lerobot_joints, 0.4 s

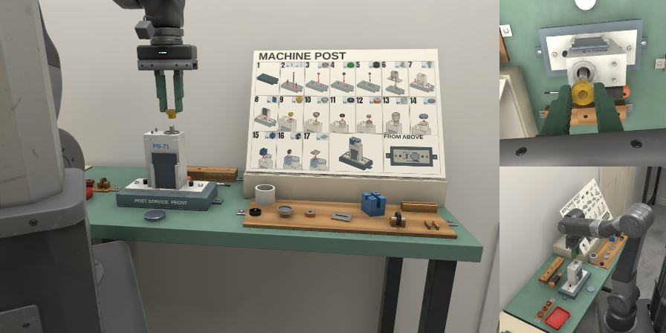R joints 39 6 103 0 71 -7, 268 -250 212, 0 0 -100, 52 85 0, 22. Torso joints 384. Camera -490 -96 303, 88 -39 -28, -40 -91 -1
{"j1.pos": 38.5, "j2.pos": 5.7, "j3.pos": 102.8, "j4.pos": -0.2, "j5.pos": 71.4, "j6.pos": -7.0, "grip.pos": 20, "t1.pos": 383.9}

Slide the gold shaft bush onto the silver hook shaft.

{"j1.pos": 38.7, "j2.pos": 5.9, "j3.pos": 104.3, "j4.pos": -0.2, "j5.pos": 69.8, "j6.pos": -7.1, "grip.pos": 11, "t1.pos": 383.9}
